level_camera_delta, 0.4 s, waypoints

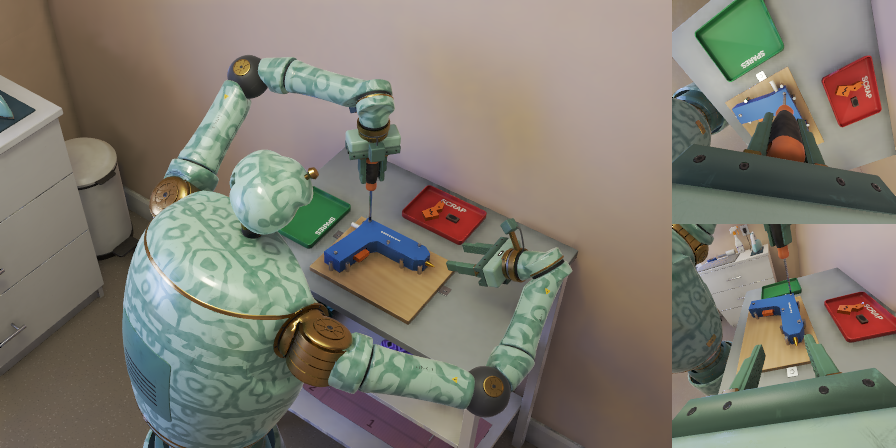R 260 1391 1311, -73 41 55, 60 1 80, 56. L 75 1318 1488, 0 100 0, 98 0 21, 31. Base. Camera 1514, 0 70 71, 100 0 0

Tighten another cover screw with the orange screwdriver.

R500500500 L497505502499610500469 B500500500
